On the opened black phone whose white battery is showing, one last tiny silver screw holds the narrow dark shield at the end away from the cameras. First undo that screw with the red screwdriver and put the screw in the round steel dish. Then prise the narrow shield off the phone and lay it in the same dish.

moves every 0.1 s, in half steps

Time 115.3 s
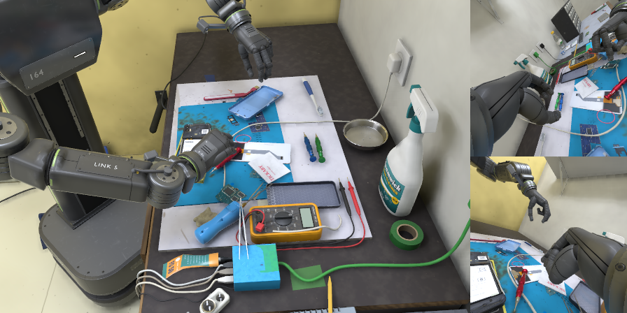C544 R485654417527569567564436541000t518536568i515537603m505536563r492534555l482532550e391617382 L507636458516597479442526577033t513484604i520438606m505439605r492467555l482467550e476595560

Rt498493525i499522505m499506521 L496498501
Rt496472536i501541503m499527538
Rt496457529i503541500m500548537
Rt497460513i504528497m501543521
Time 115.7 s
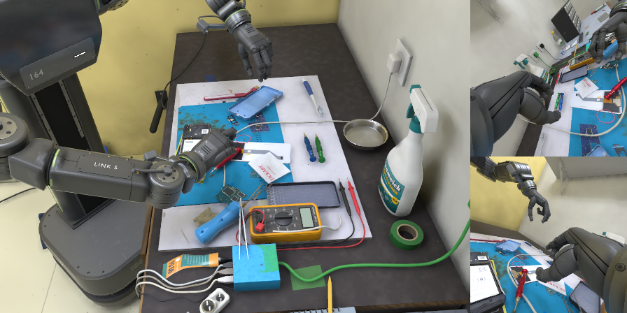C544 R485654417527569567564436541053t514507605i516577608m504568604r492534555l482532550e391617382 L507636458516597479442526577033t513484604i520438606m505439605r492467555l482467550e476595560

Rt499475500i504518496m501531505l501501500
Rm501514500
Rt500496499i502507498
hold
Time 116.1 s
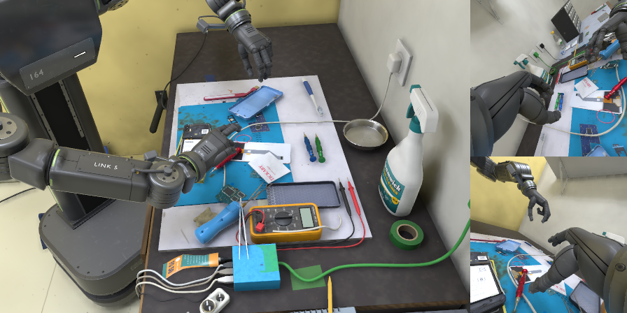C544 R485654417526569567564436541081t513490603i520589604m505590606r492534555l482533550e391617382 L507635458516597479442526577033t513484604i520438606m505439605r492467555l482467550e476595560

hold
R500496502500508500500t500507502i500498501m500498500
R505492505502518500500t500513501i500492501m500492500
R509490506504530501500t500515501i500488501m500488500
R514488508505540503500t500511500i500488500m500489500
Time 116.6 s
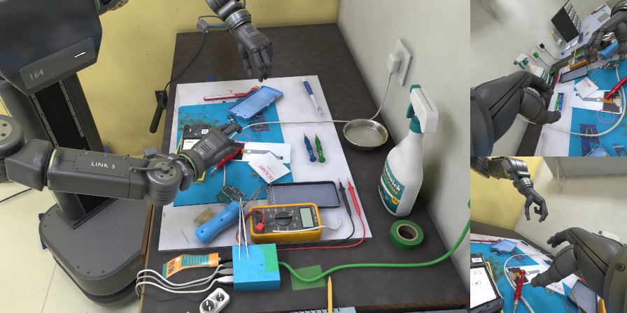C544 R487654418531569565567435536068t513501605i520581606m505583606r492534555l482533550e388617380 L507636458515597479442526577033t513484604i520438606m505439605r492467555l482467550e476595560

R514488508505548505500t499510500i500489500m500489500
R514488508505550507500t499512500i500489500m500488500
R512490508504552509500t500513500i500488500m500488500
R509492506504550513500t500511500i500489500m500488500
